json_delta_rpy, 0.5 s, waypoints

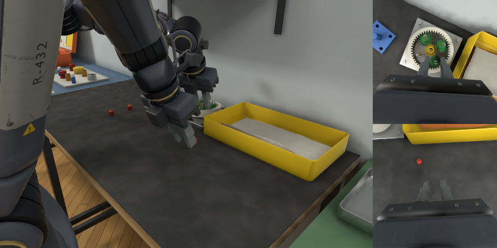R 417 -150 880, 42 0 -91, 0 -100 0, 27. L 617 -20 873, 41 12 -90, 27 -96 0, 26. Base. Camera 60 -515 1144, 64 65 -41, 71 -71 -1

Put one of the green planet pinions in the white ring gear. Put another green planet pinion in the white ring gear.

{"right": {"position": {"x": -0.5, "y": -0.3, "z": 0.2}}, "left": {"position": {"x": -6.0, "y": -3.9, "z": 23.2}, "rotation": {"roll": -0.3, "pitch": 0.0, "yaw": -0.3}}}
